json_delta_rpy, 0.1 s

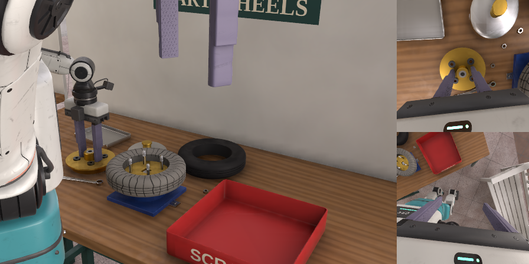R 280 -277 492, 0 0 -100, 0 -100 0, 128. L 308 470 36, 0 0 -100, 53 -85 0, 50. Base. Camera 53 -747 620, 41 82 -39, 90 -44 1

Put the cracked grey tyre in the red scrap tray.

{"left": {"position": {"x": -0.5, "y": 0.4, "z": 4.0}}}
